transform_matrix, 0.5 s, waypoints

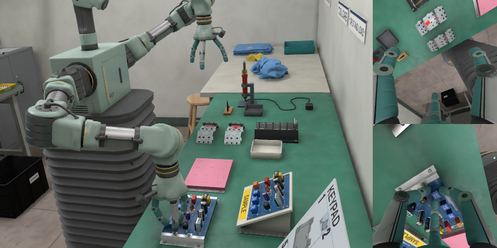R 459 -477 37, 0 0 -100, -49 87 0, 21, tips 0 -19 147, 16 9 147, -16 9 147. L 417 212 311, 0 0 -100, 0 -100 0, 142, tips 0 82 147, 71 -41 147, -71 -41 147. Base. Camera 753 -1245 637, -27 89 -37, 96 26 -8
right matrix: -0.872 -0.489 -0.001 0.459 -0.489 0.872 0.003 -0.477 0.000 0.003 -1.000 0.037; gripper: 0.021; thumb: 0.000 -0.019 0.147; index: 0.016 0.009 0.147; middle: -0.016 0.009 0.147
left matrix: 1.000 -0.001 0.000 0.417 -0.001 -1.000 -0.001 0.212 0.000 0.001 -1.000 0.311; gripper: 0.142; thumb: 0.000 0.082 0.147; index: 0.071 -0.041 0.147; middle: -0.071 -0.041 0.147
base: 0.000 0.000 0.000

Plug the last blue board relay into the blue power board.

right matrix: -0.872 -0.489 -0.001 0.458 -0.489 0.872 0.003 -0.477 0.000 0.003 -1.000 0.065; gripper: 0.026; thumb: 0.000 -0.020 0.146; index: 0.018 0.010 0.147; middle: -0.018 0.009 0.147
left matrix: 1.000 -0.001 0.001 0.417 -0.001 -1.000 -0.002 0.213 0.001 0.002 -1.000 0.311
